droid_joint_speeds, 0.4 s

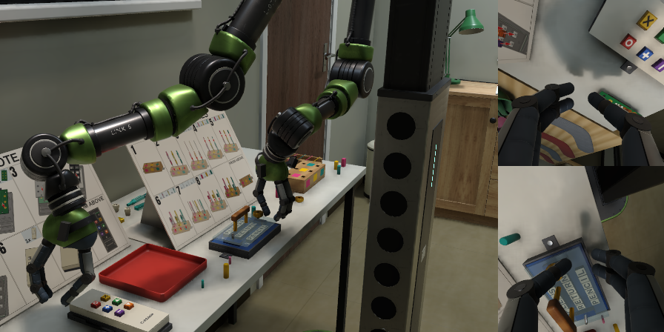R joints -85 5 80 -35 -93 -78, 166 171 58, -7 1 -100, -96 28 7, 26, tips 0 -21 145, 12 22 147, -12 22 146. L joints 61 30 49 -27 -95 -28, 300 752 93, 7 34 -94, -89 -40 -21, 18, tips 0 18 146, 12 -17 147, -12 -16 146. Torso joints 762. Base. Camera -380 1338 604, 44 -84 -31, -88 -47 1

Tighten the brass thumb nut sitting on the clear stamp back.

[0.15, 0.14, -0.18, -0.02, 0.11, -0.10, 0.77, 0.000, -0.004, 0.000, 0.000, 0.000, 0.000, 0.000, 0.000, 0.000, 0.00, 0.00, 0.00, 0.00, 0.00, 0.00, 0.86, 0.000, 0.000, 0.000, 0.000, 0.000, 0.000, 0.000, 0.000, 0.000, 0.000, 0.000, 0.000, 0.000]
